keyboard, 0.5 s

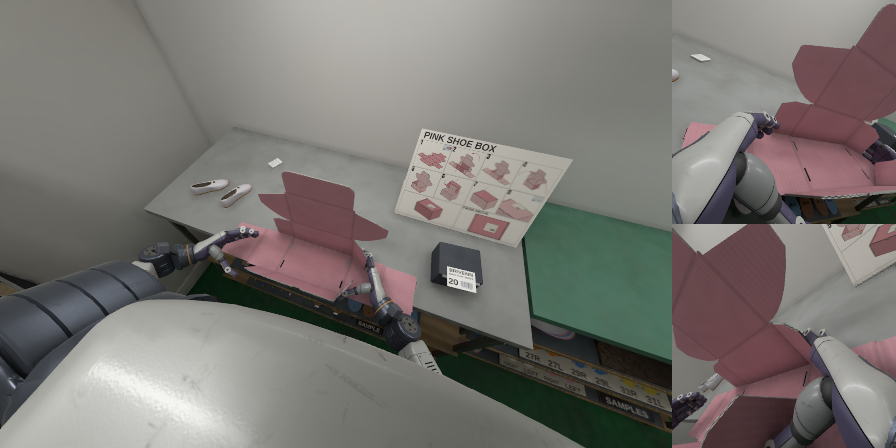R 27 638 267, -91 17 38, 37 -5 93, 96, tips 15 -36 106, 21 130 107, 4 130 109, -13 131 105, -30 125 83. L -273 613 315, 88 42 -22, -27 7 -96, 96, tips 15 22 117, 21 -115 119, 4 -116 120, -12 -117 116, -28 -114 95. Base. Head 21 56. Camera 1530, 0 82 57, 100 0 0

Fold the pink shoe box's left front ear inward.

L> d62 r11 s9 k4 q9 l8
